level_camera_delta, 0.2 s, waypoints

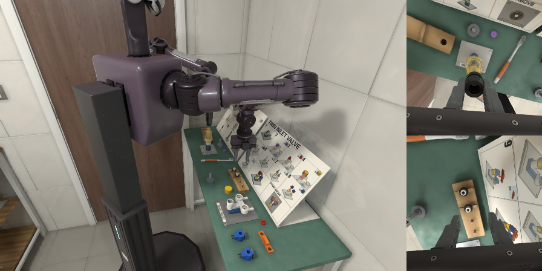R 185 580 811, 0 100 0, 100 0 8, 45. L 33 498 1067, 0 100 0, 41 0 -91, 26. Base. Camera 701, 0 49 87, 100 0 0

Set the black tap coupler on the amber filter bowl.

R501500500500500500500 L500507500500500500474 B500500500
